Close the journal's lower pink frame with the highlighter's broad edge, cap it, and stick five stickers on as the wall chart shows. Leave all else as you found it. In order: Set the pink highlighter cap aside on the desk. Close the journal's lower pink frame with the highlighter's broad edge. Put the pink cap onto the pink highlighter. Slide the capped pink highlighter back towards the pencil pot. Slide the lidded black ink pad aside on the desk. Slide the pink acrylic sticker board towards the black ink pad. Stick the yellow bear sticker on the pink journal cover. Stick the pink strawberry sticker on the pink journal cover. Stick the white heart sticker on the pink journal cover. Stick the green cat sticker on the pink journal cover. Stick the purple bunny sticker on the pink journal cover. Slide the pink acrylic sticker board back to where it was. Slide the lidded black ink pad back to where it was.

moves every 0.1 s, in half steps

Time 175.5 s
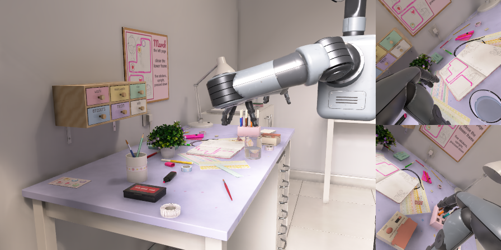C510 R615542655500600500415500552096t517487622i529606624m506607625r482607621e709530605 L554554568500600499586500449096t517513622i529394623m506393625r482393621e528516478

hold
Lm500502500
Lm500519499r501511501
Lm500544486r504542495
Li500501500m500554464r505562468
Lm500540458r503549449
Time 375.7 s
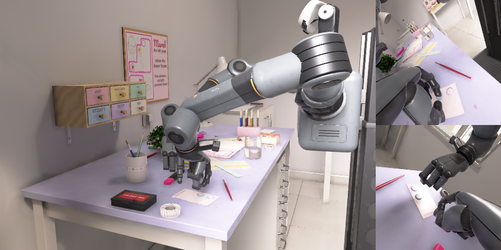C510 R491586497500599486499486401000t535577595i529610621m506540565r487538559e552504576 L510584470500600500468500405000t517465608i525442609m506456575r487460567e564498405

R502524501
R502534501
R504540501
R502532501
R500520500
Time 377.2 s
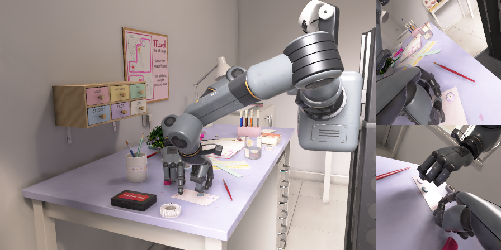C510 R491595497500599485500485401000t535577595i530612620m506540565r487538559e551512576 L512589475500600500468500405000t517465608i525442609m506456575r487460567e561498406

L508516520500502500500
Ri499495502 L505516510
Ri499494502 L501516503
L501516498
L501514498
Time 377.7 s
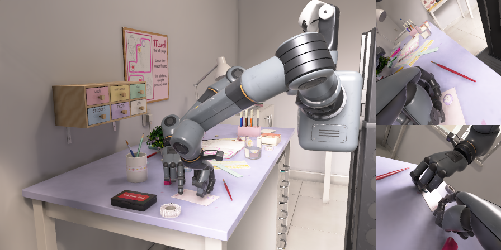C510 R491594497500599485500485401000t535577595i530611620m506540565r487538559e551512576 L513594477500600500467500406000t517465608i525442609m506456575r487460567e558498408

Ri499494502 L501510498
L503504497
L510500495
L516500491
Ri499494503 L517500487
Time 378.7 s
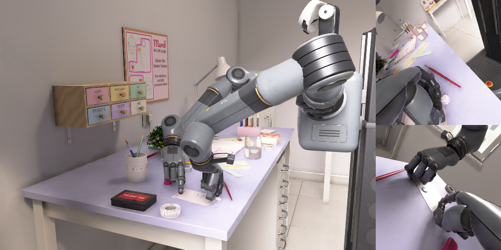C510 R491594497500599484500484401000t535577595i530611621m506540565r487538559e551512576 L519594473500600500467500406000t517465607i525442609m506456575r487460567e565499404

Ri499493502 L503498497
L500494500t500501500i500498500
L498494499
L500496500t500503500i500497500
Lt500505500i500496500
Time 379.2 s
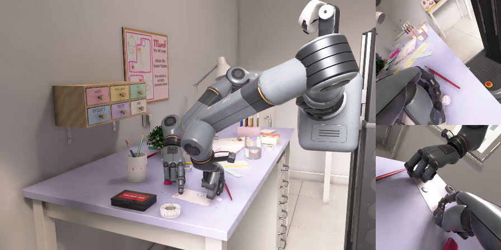C510 R491594497500599484500484401000t535577595i530610620m506540565r487538559e551512576 L520593473500600500467500406003t517467607i525440609m506456575r487460567e566499404

L499498502t500503500i500498500
L497496501t500507501i501494500
Lt500503500i500498500
Lt500505500i501495500
L500500500
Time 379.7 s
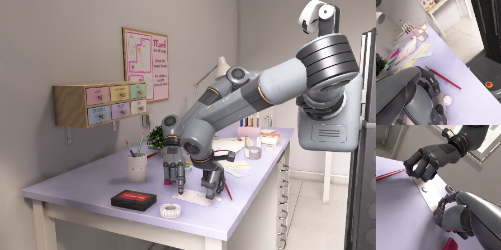C510 R491594497500599484500484401000t535577595i530610620m506540565r487538559e551512576 L520592473500600500467500406013t517474607i526433609m506456575r487460567e566499404

Lt500503500
hold
L501500496
Ri499493503 L505500493
L509502493
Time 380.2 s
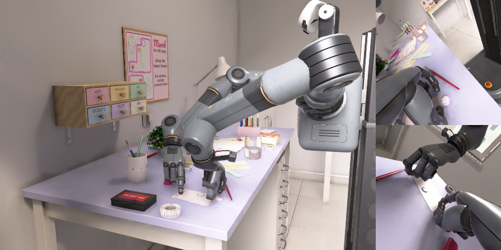C510 R491594497500599484500484401000t535577595i530611621m506540565r487538559e551512576 L521592472500600500467500406016t517476607i526432609m506456575r487460567e568499403

Ri499492503 L510504491
Ri499493502 L508508490
L504512495
Ri499493502 L501512498
L500508500
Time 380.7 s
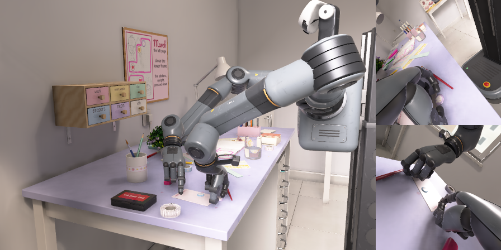C510 R491594497500599484500484401000t535577595i530610620m506540565r487538559e551512576 L522595471500600500467500406016t517476607i526432609m506456575r487460567e569500403

hold
hold
Ri499492502
hold
L497502501i500499501
Ri499492503
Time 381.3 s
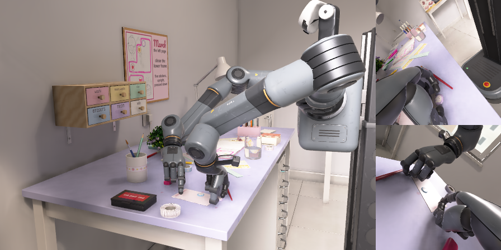C510 R491594497500599484500484401000t535577595i529609620m506540565r487538559e551512576 L522595471500600500467500406016t517476607i526432609m506456575r487460567e569500403

hold
hold
Ri499493503 L497504501
Lt500497500i500502501
Lt500495500i500504500
Ri499494502 Li500505500
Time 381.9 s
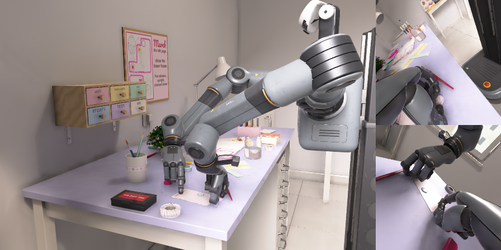C510 R491594497500599484500484401000t535577595i529610621m506540565r487538559e551512576 L522595471500600500467500406011t517473607i526435609m506456575r487460567e568500403

L498504499i500505500
Ri500494502 Lt500498500
hold
Lt500498500
Ri500495501 Lt500499499i500502499m500500499r500500499
Lt500499499i500503499m500500498r500500498
Lt500498499i500504499m500500497r500500497
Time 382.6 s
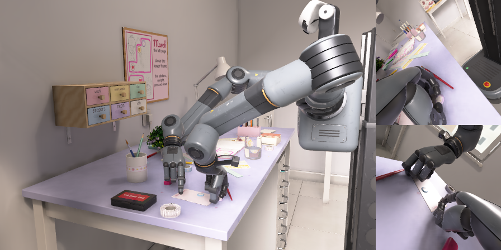C510 R491594497500599484500484401000t535577595i530610620m506540565r487538559e551512576 L522595471500600500467500406006t517470606i525439608m506456574r487460566e568500403

hold
Ri499494502 L501496498m500500498
L499490497t501497500r500499499
L498484499i500503499m500500499
L499484502t501496499m500500499r500500499
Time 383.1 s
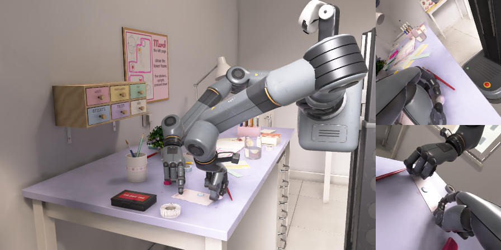C510 R491594497500599484500484401000t535577595i530610620m506540565r487538559e551512576 L522592471500600500467500406005t517470607i525440608m506456571r487459563e570500402

Li500504499m500500499r500500499
Ri499493503 L500498500m500500498r500500498
hold
Ri499494503 Lm500500498r500499498
R501506503 Li500503499m500500498r500499498
R501496503 Lt500498499i500502499
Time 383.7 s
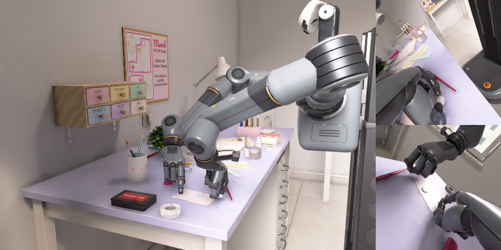C510 R491594497500599484500484401000t535577595i530610621m506540565r487538559e551512576 L522592471500600500467500406005t517470607i525440609m506456568r487458560e570500402

R502484501 Lr500501500
R503478503502502501500i499494501 Lt500499500i500501500m500500501r500501502
R507474511502504501500i500501499 Lm500500502
R512468530502510501500i501505498 Lm500500503r500500502
R522466551500518500500i501506498 Lm500500503r500500502
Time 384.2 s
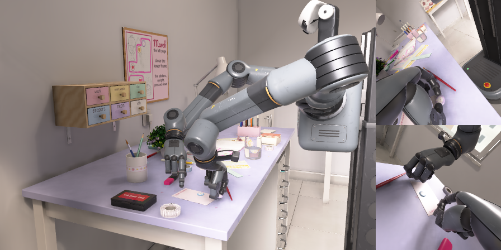C510 R493588500499599486496486401000t535577595i529606622m506540565r487538559e552504581 L522592471500600500467500406005t517470608i525440609m506456570r487459562e570500402

R531468573501528498500 Lr500500502
R536472588501534498500 L499498502m500500502
R538476593501536498500 L496490505t501500500r500500501
R538478593503536499500 L491480507
R538484593503534499500 L476472514r500500501
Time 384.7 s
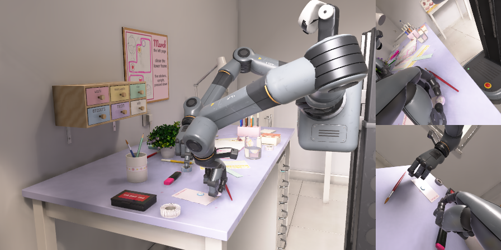C510 R502581524495599488465487407000t535577595i529610621m506540565r487538559e564490605 L521590472500600500467500406006t518470608i525440609m506456573r487459564e570499402

R540488594501532498500 L456468527
R540490595501532498500 L437470539m500500501
R537490597501532498500 L426476550e423478542
R536492599501532498500 L424478557500502500500t500499499e419472553
R536492599501530498500 L428480563
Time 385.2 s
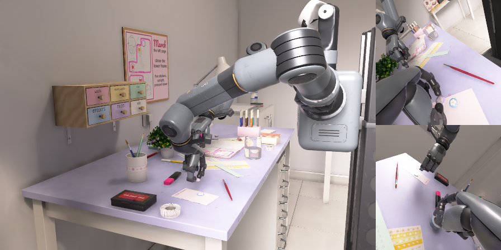C510 R512578551492599490438487422000t535577595i529610621m506540565r487538559e584484625 L504582483501600500466500406006t518471608i525441609m506456573r487459565e553495411

R537492597503530499500 L446488572499502502500
R535492590503530497500 L465492579501502503500
R528492570501522498500 L484496567
R517492551500514500500 L494498551
R512496543503512499500 L497500544502502501500
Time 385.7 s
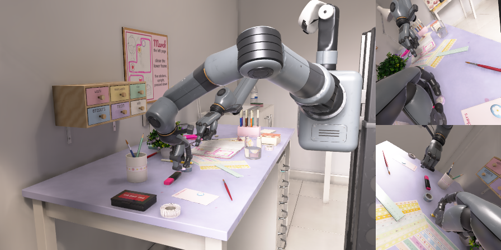C510 R520575572490599492422487439000t535577595i529610621m506540565r487538559e603481633 L495580501500600500465500406006t518470607i525441609m506456573r487459565e539493424

R513498541503512499500e541498511 L497500542
R517496553501514498500e560514518 L498500552e479496535
R535498579501518496500e591526525 L500500575500502500500e469494550
R544494599503520497500e610540530 L508496595499504502500e464492563
R541494602503520499500e611552524 L520498601e466496564
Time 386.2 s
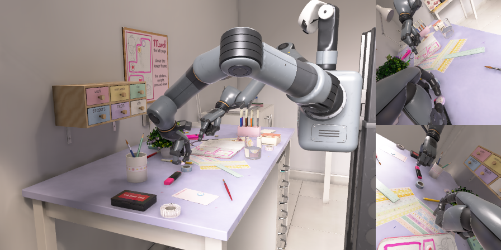C510 R525574590490599494414489451000t535577595i529610621m506540565r487538559e622486638 L495580519500600500463500407006t518470607i525441609m506456573r487459565e531491436

R536492600501518498500e603560515 L527498600502504501500e471506555
R533492595501518498500 L532500593502504501500e474508552
R533492595503518499500 L537500590e479502558
R534490600503520499500e570538489 L540500594502504501500e482496566
R534492604501520498500e557520485 L540500595e484496573
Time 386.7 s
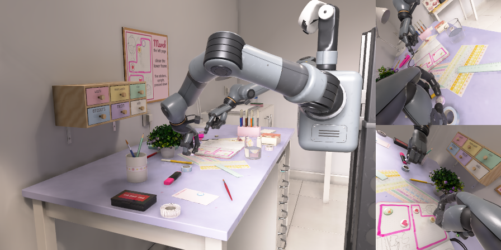C510 R535572616490599496406489467000t535577595i529610621m506540565r487538559e647501639 L504580545500600500460500408006t518470607i525441609m506456573r487459565e524492453

R535494609501520496500e549512484 L538500595502504501500e490496575
R533490602503518499500 L536500592502504501500e493500578
R534490600503520499500 L534500593502504501500e494504579
R532490597501520498500 L527502595e498512582
R531492595501518498500 L515506599500502500500e500524587
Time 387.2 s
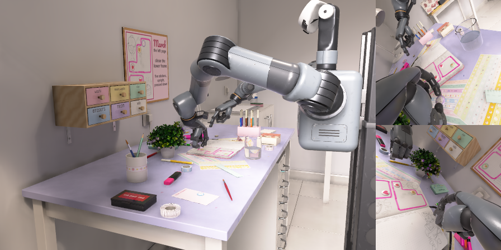C510 R544570644491600498402490485000t535577595i529610621m506540565r487538559e658504635 L513580571500600500457500410006t518470607i525441609m506456573r487459565e521493475

R527494582501516498500 L505508602e504534589
R520496561501512498500 L500510600502502501500e510540589
R513498535 L496510599e516546589
R505498515502502501500 L493508600502502501500e526552591
L494508598501502503500e535560592
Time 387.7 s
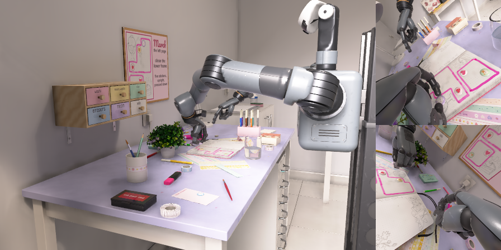C510 R549569658491600499401491493000t535577595i529610621m506540565r487538559e660506634 L512582599501600500455500411006t518470607i525441609m506456573r487459565e525504501

L493508593e544572589
Re502498501 L496506581e557572587
L495506560502500501500e562558574
L496506535e555540559
L497504514
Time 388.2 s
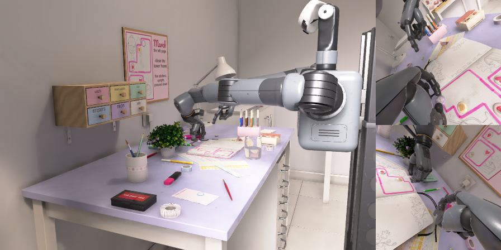C510 R549569659491600499401491493000t535577595i529610621m506540565r487538559e660506634 L511584619501600500454500411006t518470607i525441609m506456573r487459565e540521523

hold
L496500499
hold
hold
hold
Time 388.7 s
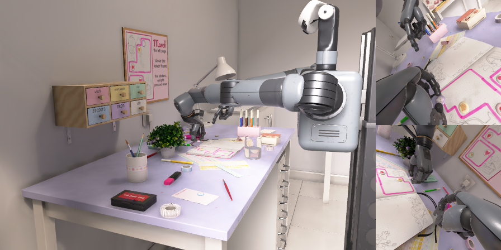C510 R549569658491600499401491493000t535577595i529610621m506540565r487538559e660506634 L511584619500600500454500411006t518470607i525441609m506456573r487459565e541521523

hold
L501498498
hold
hold
hold
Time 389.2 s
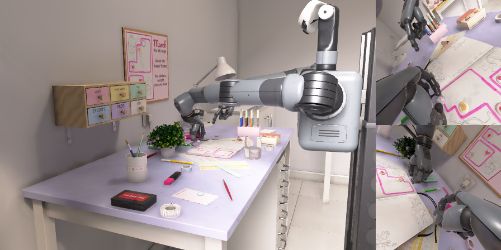C510 R549569658491600499401491493000t535577595i529610621m506540565r487538559e660506634 L511584619500600500454500411006t518470607i525441609m506456573r487459565e540521523

L506512500498502499500
L513524500e504520501
L513532500500502500500e496528494
R500500500 L509532499e497528497
L504526500
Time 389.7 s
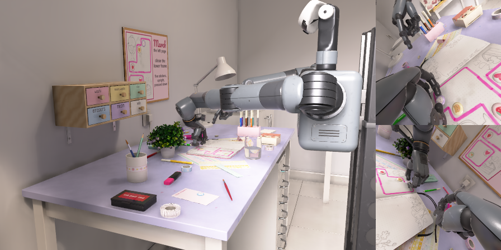C510 R549569658491600500401491493000t535577595i529610621m506540565r487538559e660506634 L513590619500600500453500412006t518470607i525441609m506456573r487459565e540526523

L503516499
L500508500
L498502499
hold
hold
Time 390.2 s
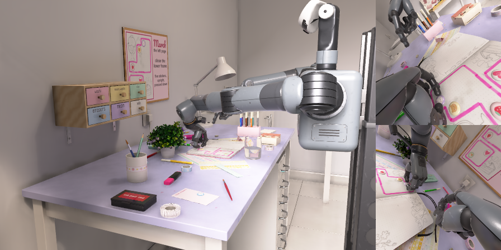C510 R549569658491600500401491493000t535577595i529610621m506540565r487538559e660506634 L514592619500600500453500412006t518471607i525441609m506456573r487459565e541527523

L498500499
L498498499
Lt500499500
Lt500501500i500499500
Lt500502500
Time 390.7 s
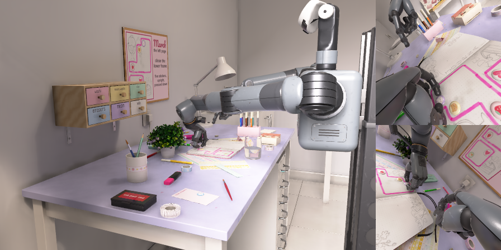C510 R549569659491600499401491493000t535577595i529610621m506540565r487538559e660506634 L513592619500600500453500412006t518471607i525440609m506456573r487459565e541527523

Lt500503500i500497500
Lt500503500i500497500
Lt500504500i501495500
Lt500501500i500496500m500500501r500500501
L502498501
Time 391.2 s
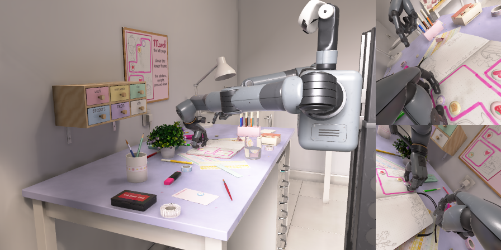C510 R549569659491600499401491493000t535577595i529610621m506540565r487538559e660506634 L513592619500600500453500412013t518475607i526435609m506456574r487459565e541527523

Lt500499500
Lr500501501
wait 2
Lt500505500i501495500
hold
L500502500
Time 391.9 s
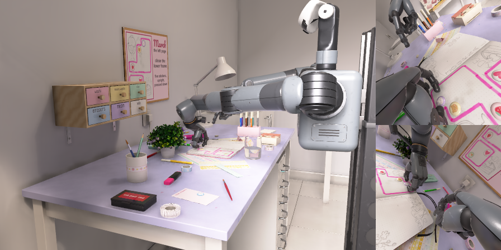C510 R549569659491600499401491493000t535577595i529610621m506540565r487538559e660506634 L514592619500600500453500412018t518477607i526430609m506456574r487460567e541527523

hold
L499500497
hold
hold
hold
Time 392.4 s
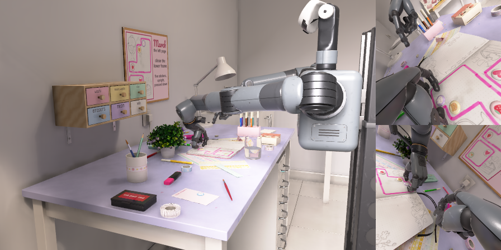C510 R549569659491600499401491493000t535577595i529610621m506540565r487538559e660506634 L513592619500600500453500412019t518479607i526429609m506456574r487460567e541527523

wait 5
L502500501
hold
hold
hold
L498494499
L497490497497500503500
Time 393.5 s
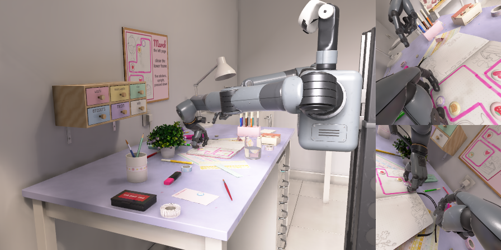C510 R549569659491600499401491493000t535577595i529610621m506540565r487538559e660506634 L514592619500600500453500412019t518479607i526429609m506456574r487460567e541527523

L491490488491500507500
L484490479488500510500
L482492479488500510500
L487498483490500509500
L495506492
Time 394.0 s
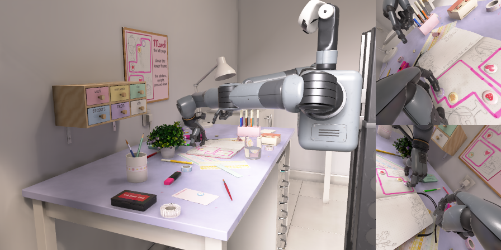C510 R549569658491600499401491493000t535577595i529610621m506540565r487538559e660506634 L510590614492599490453488412020t518479607i526429609m506456574r487460567e538524521

L497510497499500504500
L501514498
L501514498
R498500499 L501514498498500499500i500498501
L499514497i500498502
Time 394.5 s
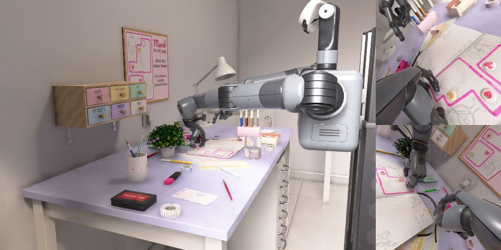C510 R549569658491600500401491493000t535577595i529610621m506540565r487538559e660506634 L510591614491599490454487412019t518479607i526431607m506456574r487460567e539525521

Li500497503
hold
Li500496504
hold
L501512498i500496504
L501506498i500496504
L503498499
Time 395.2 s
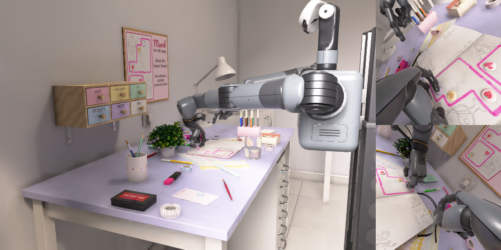C510 R549569658491600500401491493000t535577595i529610621m506540565r487538559e660506634 L510591614491599490454487412019t518479607i526430608m506456574r487460567e538525521

L509480493i501495504
R502500501 L516462485e461462460
L518454464500500500500i500500499e447450440
L518458440i500503497e442452419
L511470419501498498500e443456405
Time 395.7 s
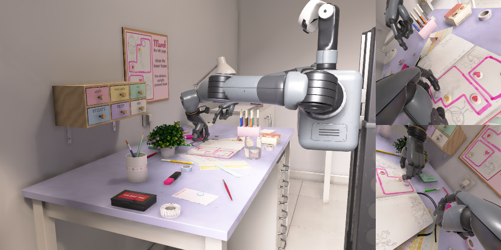C510 R549569659491600499401491493000t535577595i529610621m506540565r487538559e660506634 L514582606490599489454486413021t518479607i526427610m506456574r487460567e527515508

L505484404e452462393
R498498499 L501488398501498498500e462466394
L499490397501496498500
L495494398499496497500
L490496398499496497500
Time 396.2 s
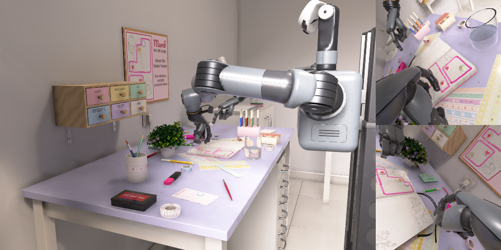C510 R549569658491600499401491493000t535577595i529610621m506540565r487538559e660506634 L514579579491599490456487411020t518479607i526428609m506456574r487460567e518506479

L483496400499494497500e498482406
L476498402499494497500e505482410
R502500501 L473498400500494500500e510492408
L473500400500494500500e516494410
L473500400499494497500e522492417
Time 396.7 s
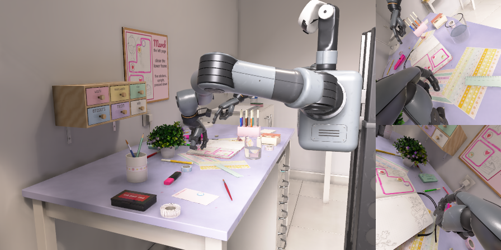C510 R549569659491600499401491493000t535577595i529610621m506540565r487538559e660506634 L509578552492599490461488409020t518479607i526428609m506456574r487460567e521503453

L472500402499494497500
L471500400501494498500
L471500400500494500500
R499498497 L473500399498494499500
L475500401499492497500e542494437
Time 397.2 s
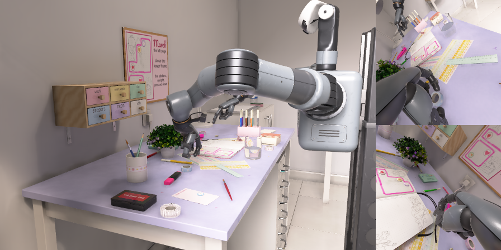C510 R549569658491600499401491493000t535577595i529610621m506540565r487538559e660506634 L502578524493599491467489406020t518479607i526428609m506456574r487460567e530503431

L476500402501492498500e547490441
L481500401500492500500e550490444
R500500500 L492500401501488498500
L500500400501484498500
L511500400501482498500
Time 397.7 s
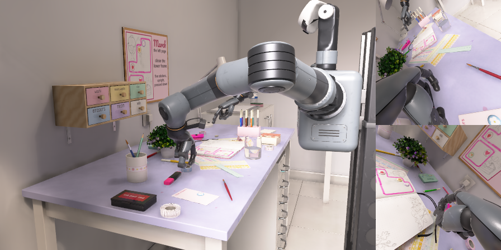C510 R549569658491600499401491493000t535577595i529610621m506540565r487538559e660506634 L499578497495600492477491403020t518479607i526428609m506456574r487460567e546500414

L518500400501480498500
L520500399501480496500
L520500399501480496500
R502500501 L523502404503478499500
L531502409503478499500
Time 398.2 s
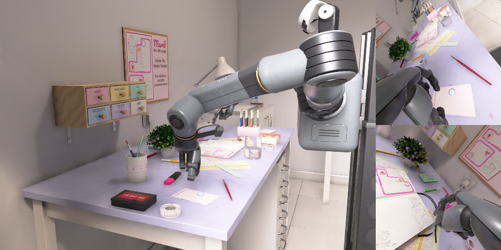C510 R549569658491600499401491493000t535577595i529610621m506540565r487538559e660506634 L505578470498600494496494400020t518479607i526428609m506456574r487460567e570497403

L542502415503476497500
L548504428503476497500e591496489
L540504449501480498500
L527502467501488498500
L513502483501494498500
